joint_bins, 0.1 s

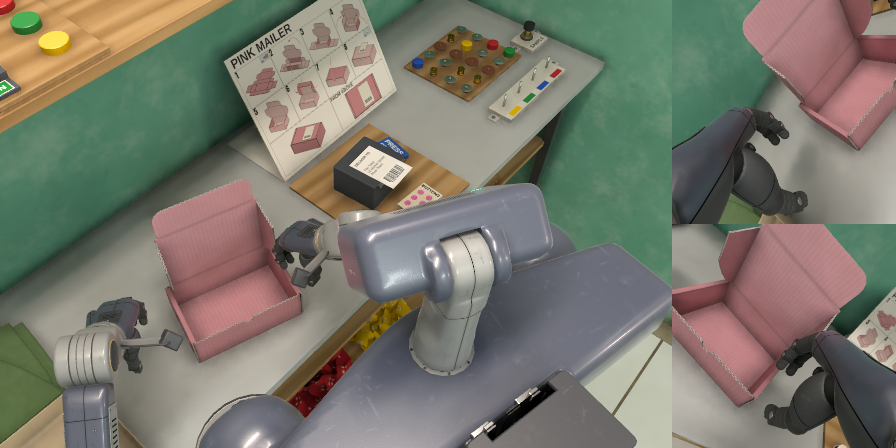R joints 29 53 -71 125 26 -103 54, 419 -54 138, 7 2 -100, 98 20 7, 44, tips 15 17 125, 24 76 125, 6 77 125, -10 40 66, -21 39 60. L joints 75 56 -67 118 64 -81 2, 445 246 152, 8 -4 -100, -89 44 -9, 68, tips 15 -5 124, 24 -88 125, 6 -88 125, -10 -40 66, -21 -40 59. Torso joints 549. Base. Camera -184 290 1117, 52 -36 -78, -58 -81 -1

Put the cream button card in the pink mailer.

131 127 128 128 129 129 127 118 128 128 128 128 128 128 128 128 128 128 128 128 128 128 128 126 129 128 128 127 128 130 180 128 128 128 128 128 128 128 128 128 128 128 128 128 128 128 128 130 119 131
